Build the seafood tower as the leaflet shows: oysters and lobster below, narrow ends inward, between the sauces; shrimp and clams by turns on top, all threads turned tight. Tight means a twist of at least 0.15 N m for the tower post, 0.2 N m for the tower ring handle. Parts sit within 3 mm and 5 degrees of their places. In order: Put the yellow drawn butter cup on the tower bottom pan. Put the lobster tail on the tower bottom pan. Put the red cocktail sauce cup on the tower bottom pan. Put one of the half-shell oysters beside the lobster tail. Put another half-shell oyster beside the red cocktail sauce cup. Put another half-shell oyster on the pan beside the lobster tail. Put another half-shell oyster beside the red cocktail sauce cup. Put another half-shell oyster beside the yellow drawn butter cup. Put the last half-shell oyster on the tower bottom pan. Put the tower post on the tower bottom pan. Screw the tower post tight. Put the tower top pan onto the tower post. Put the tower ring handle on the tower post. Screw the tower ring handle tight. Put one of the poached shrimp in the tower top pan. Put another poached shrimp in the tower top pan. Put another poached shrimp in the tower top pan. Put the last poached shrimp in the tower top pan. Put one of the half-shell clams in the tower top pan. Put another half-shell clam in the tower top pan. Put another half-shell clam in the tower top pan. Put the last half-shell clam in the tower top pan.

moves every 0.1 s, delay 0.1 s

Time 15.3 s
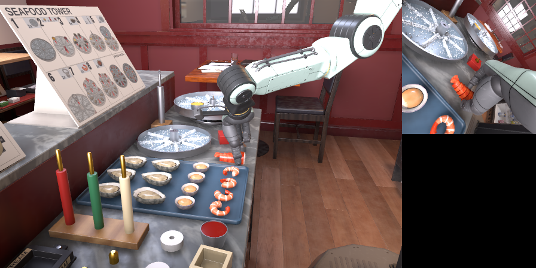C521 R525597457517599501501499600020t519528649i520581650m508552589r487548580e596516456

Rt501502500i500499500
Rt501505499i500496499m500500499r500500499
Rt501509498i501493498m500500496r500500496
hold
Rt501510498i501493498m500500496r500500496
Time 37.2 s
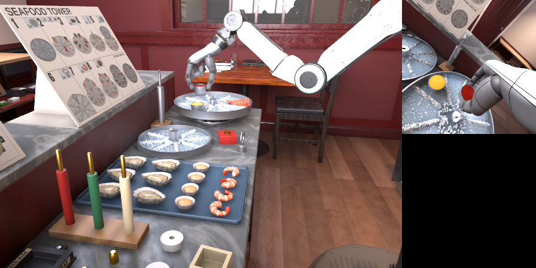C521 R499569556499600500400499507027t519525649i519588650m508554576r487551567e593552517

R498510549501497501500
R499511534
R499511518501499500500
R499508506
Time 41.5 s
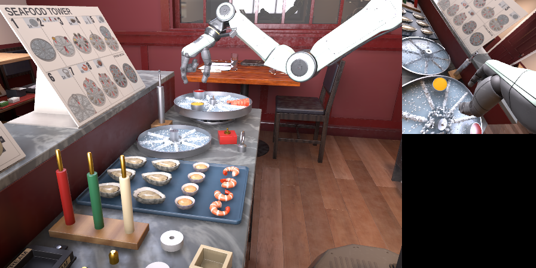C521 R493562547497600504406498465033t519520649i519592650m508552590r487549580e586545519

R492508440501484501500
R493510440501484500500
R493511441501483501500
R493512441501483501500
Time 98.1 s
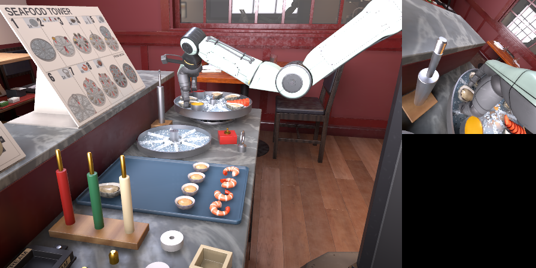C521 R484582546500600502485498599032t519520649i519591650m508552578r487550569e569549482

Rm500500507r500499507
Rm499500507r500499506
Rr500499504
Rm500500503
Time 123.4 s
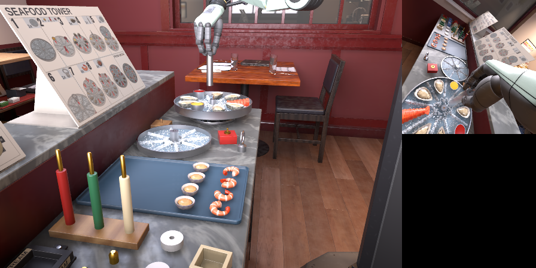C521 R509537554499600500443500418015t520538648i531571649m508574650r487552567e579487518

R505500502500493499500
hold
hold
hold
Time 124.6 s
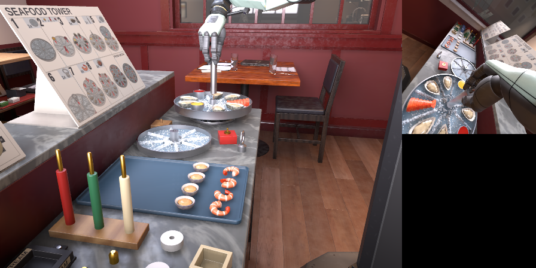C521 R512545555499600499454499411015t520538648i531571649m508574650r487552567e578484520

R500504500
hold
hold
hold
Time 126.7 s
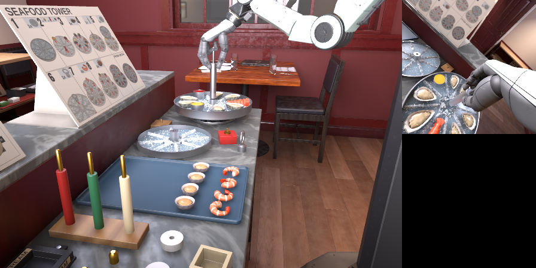C521 R511549554500600500400500510016t519538649i531571649m508574650r487552567e597516497

R499500500501535500500
R500500500500535500500
R500500500500535500500
R500500501500535500500
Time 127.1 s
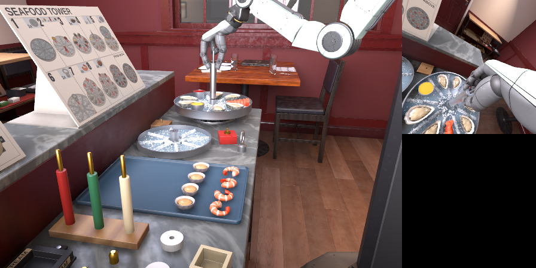C521 R511549554500600501420500560016t519538649i531571649m508574650r487552567e599522487

R500500501500535500500
R500500500501535500500t502512496i498495498
R500500501501535499500
R500500501500536499500
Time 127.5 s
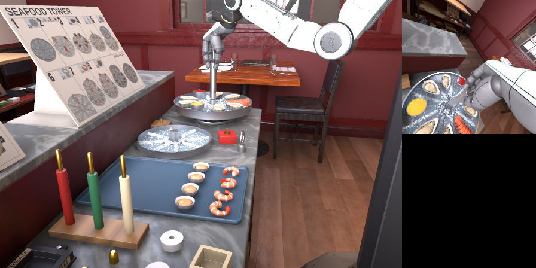C521 R511549554500600501462499593016t519538648i531571649m508574650r487552567e595521482

R500500501500538500500
R500500501500538500500
R500500501500538500500
R500500501500538500500
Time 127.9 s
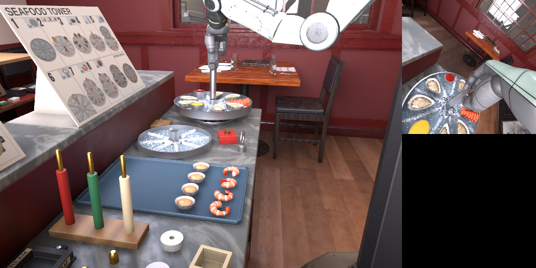C521 R511549555500600500519500598016t520537648i530571649m508573650r487552567e584515483

R500500500500538500500
R500500500500534500500
R500500501500529500500
R500500501499527500500
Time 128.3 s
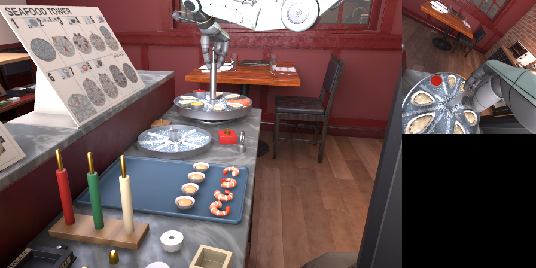C521 R511549555500600501567499574016t520537648i530571649m508573649r487552567e570503488

R500500501499526500500
R500500501500522500500
R500500500500518500500
R500500500500517500500
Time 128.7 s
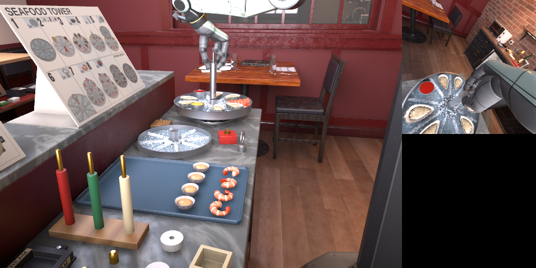C521 R511549555500600501589499546016t519537648i530571649m508573649r487552567e561488494

R500500500500513500500t501507499i500498500m500496499
Rt500499500i500499500m500499500
Ri500501500m500501500
hold
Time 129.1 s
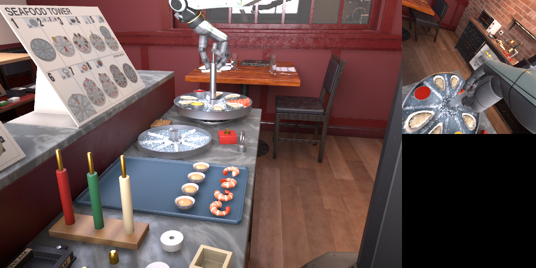C521 R511549555501600501595499532018t519536649i531571650m508574650r487552567e556477498

Rt500499500i500501500m500501500
Ri500501500m500501500
Rt500495500i500506500m500505500r500500501
Rt500495500i500510500m500508499r500498505
Ri500508500m500506500r500498506
Rt500499500m500502500r500499506
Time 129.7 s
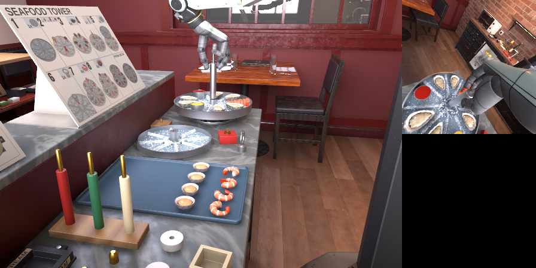C521 R511549555500600501595499532031t519531648i531580649m508581649r487551570e556477498

R500500500500497500500r500499507
R500500499500490500500r500499506
R500500498500485500500r500499504
R500500498500483500500r500499502
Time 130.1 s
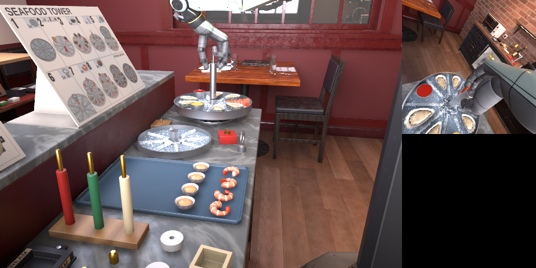C521 R511549555500600500591499541032t519530648i531582649m508582650r487549578e558482497

R500500498500480500500
R500500499500476500500
R501500499500473500500
R501500499500473500500
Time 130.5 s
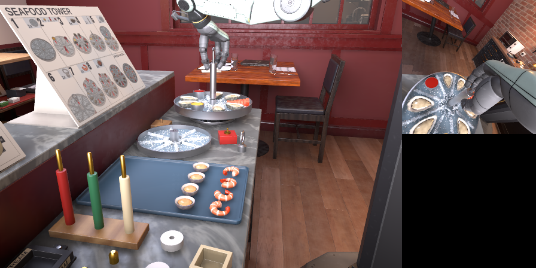C521 R511549555500600500572500569032t519530648i531582649m508582650r487548580e566496490

R501501499500469500500
R501500499500464500500
R502500499500462500500
R501500500500462501500
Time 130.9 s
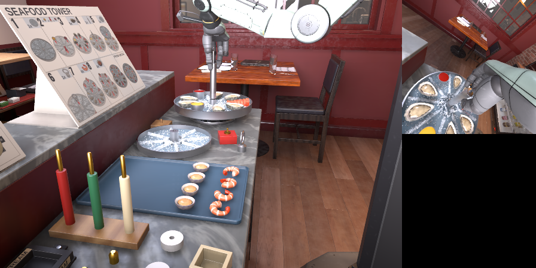C521 R511549554501600500530500595032t519530648i531582649m508582650r487548580e577510484

R501501500500461501500
R501501500500461500500
R501501500500463500500
R501500500500465501500
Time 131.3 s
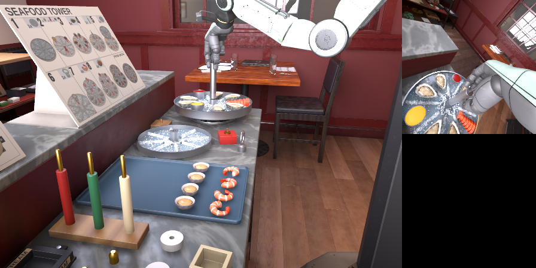C521 R511549554501600500472500596032t519530648i531582649m508582650r487548580e590519482

R501500500500465501500
R501500501499465501500
R500501501499465500500
R500501501499465500500
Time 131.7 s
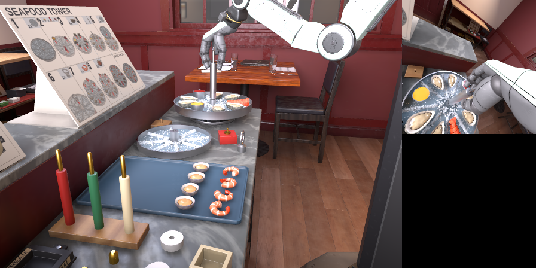C521 R512549554501600501426500568032t519530648i531582649m508582650r487548580e598522484

R501501501499465501500
R501500501499465501500
R500500500499465500500
R500500501499464499500
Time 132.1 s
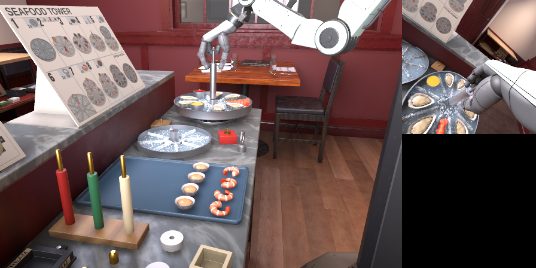C521 R512549554500600501402500520032t519530648i531582649m508582650r487548580e599520492

R500500501498462499500
R500500501498462500500
R500500501499464500500
R501499501499466500500
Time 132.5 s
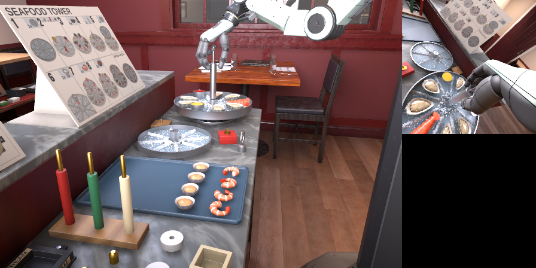C521 R512550555500600501406500465032t519530648i531582649m508582650r487548580e593510504

R500499500499467500500
R500499500500470499500
R499499500500473499500
R500499500499479500500t501503500i500499500m500497500
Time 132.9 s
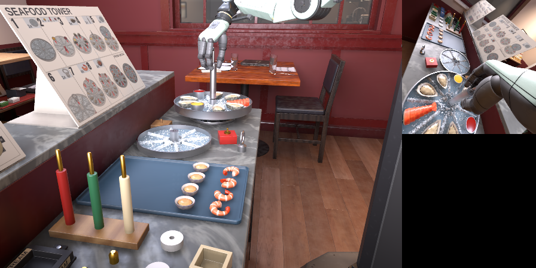C521 R512549555500600501434500425032t519530648i531582649m508582650r487548580e585496514

R501499500500490500500t501504500i500497500m500495500
Rt500504500
Rt500504500i500497500m500495500
Rt500503500i500497500m500501500
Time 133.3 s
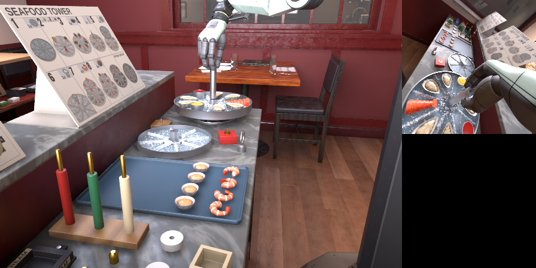C521 R512549555500600500445500417025t520534648i531579649m508578650r487548580e580488518

Rt500503501i500497501m500501500
R500500500t500503500i500497500
Rt500504500i500496500
Rt500505500i500499500
Rt500502500i500499500m500499500
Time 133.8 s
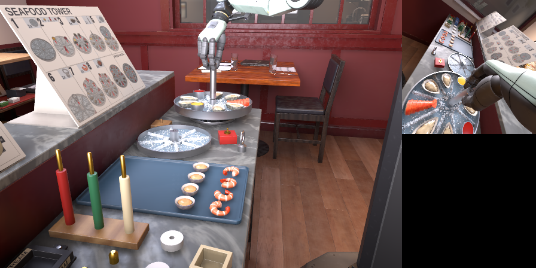C521 R512549555500600500445500417020t520538649i531576650m508578650r487548580e580488518

Rt501506498i499497499m500497499r500500498
Rt501510496i499495498m500495498r500500496
R500500500500505500500t501509497
R500500500500515500500i500495499m500495499r500500496
R500499499500523500500t501509498r500500497
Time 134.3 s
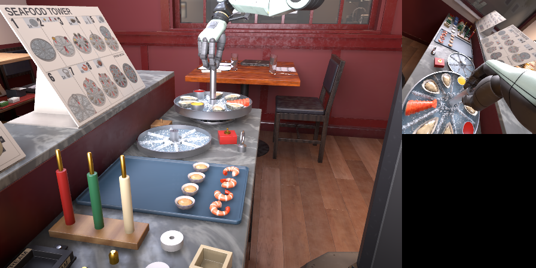C521 R512549555500600500442500419017t520540648i531575650m508577649r487548576e581490517

R500499499500528500500i499495499r500500497
R500500499500531500500t501511497i499494498m499495498r500501497
R500500500500532501500t501514496m499494498r500501497
R500500500500534501500i499494498r500501497
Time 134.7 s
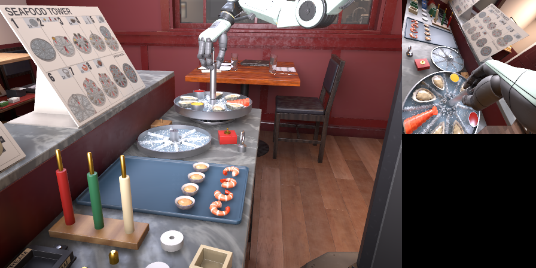C521 R512549555501600500414501448017t520540649i531574650m508577650r487549572e589504509

R500500499500536500500i498493498m500494498r500501497
R499500499501538500500
R499500499501538500500
R499500500500536500500i499493498r499502499
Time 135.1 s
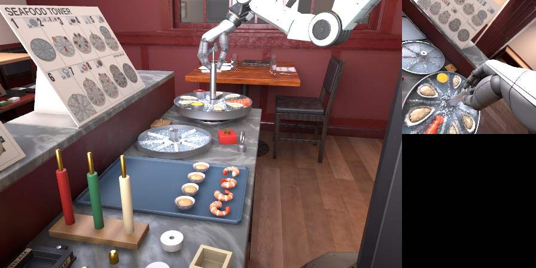C521 R512549554500600500400500500016t520540649i531574650m508576650r487550569e597516497

R499500500500536500500
R499500500500536500500
R499500500501535500500
R499500500501534500500
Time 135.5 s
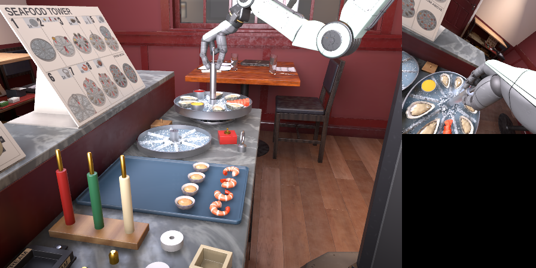C521 R512549554500600500415500553016t520540649i531574650m508576650r486552568e599521487

R499500500500534500500
R499500500500535500500
R499500501500535499500
R500500501500536499500
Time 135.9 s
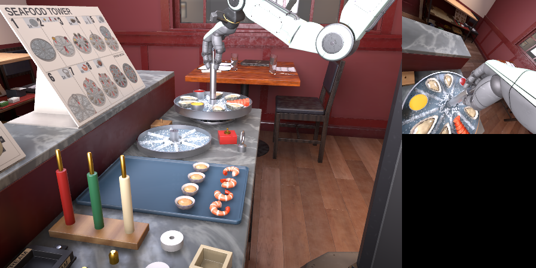C521 R511549554499600500454500589016t519540649i531574650m508576650r486552568e595522482

R500500501500537499500
R500500501500538499500
R500500501500540499500
R500500501500540499500
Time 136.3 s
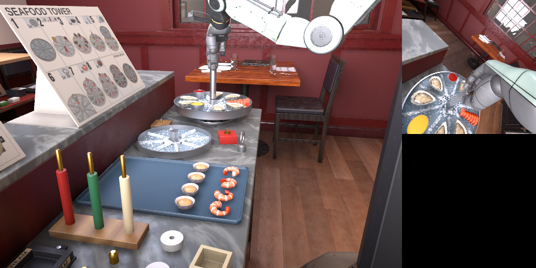C521 R511549554499600500508500600016t519540649i531574650m508576650r486552567e585516482

R500500501500537499500
R501500501499534499500
R501500501499531500500
R501500501499529500500
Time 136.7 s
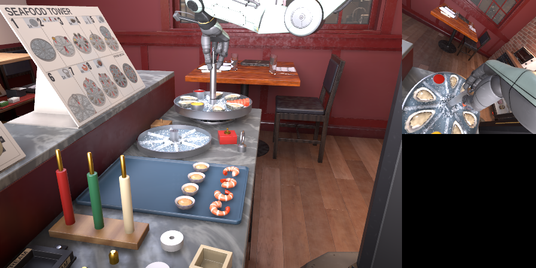C521 R511549554500600501560499580016t519540649i531574650m508576650r486552568e571504487

R501500501499526499500
R501500501499523499500t503514496
R501500501499515500500
hold
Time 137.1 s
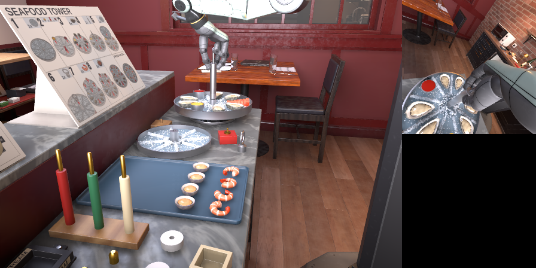C521 R510549555500600501587499550016t519540649i531574650m508576650r486552568e561489494

hold
Rt503511497i499495499m500496499
R501500500t501504499i499498500m500498500
Rt499500500i500501500m500501500
Rt500499500
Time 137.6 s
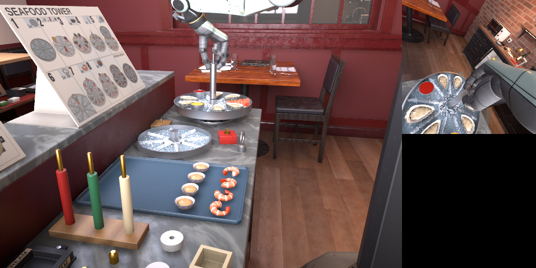C521 R510549555500600501589500546017t519539649i531574650m508576650r486552568e560487495

hold
Rt500500499i500501500m500501500
Rt500498500i500503500m500503500
Rt500493500i500506500m500506500r500499503
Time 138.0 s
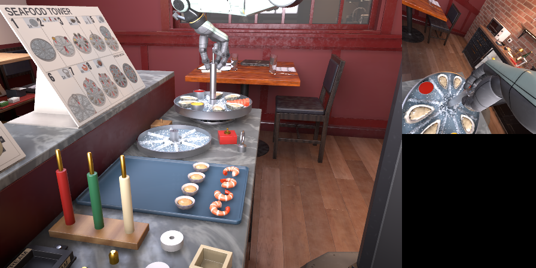C521 R511549555500600500589500546020t519537649i531575650m508578650r486552568e560487495

Rt501492500r500499506
Rt501495500m500502500r500499506
Rr501499506
Rt500501500i500501500r501499505
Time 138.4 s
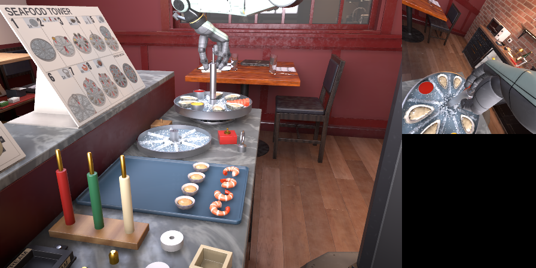C521 R511549555500600500589500546033t519530649i531581650m508583650r486551574e560487495

R500500500500499500500r500498505
R500500500500491500500
R501500499500481500500r500499502
R501500499500475500500
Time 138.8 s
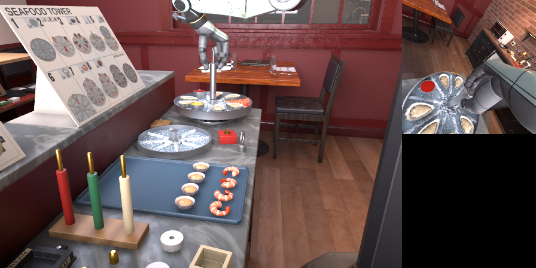C521 R511550555500600500584500554032t520531649i531582650m508582650r486548579e561489494

R501499499500472500500
R501500499500470500500
R501501499501469500500
R501501500501465500500
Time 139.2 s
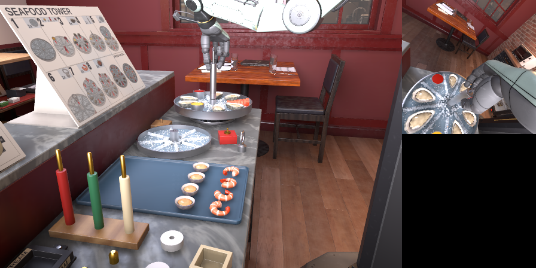C521 R511549554500600500553500585032t520531649i531582650m508582650r487548580e571504487

R501500500500461500500
R501500499500461500500
R501500499500462501500
R501500500500463501500
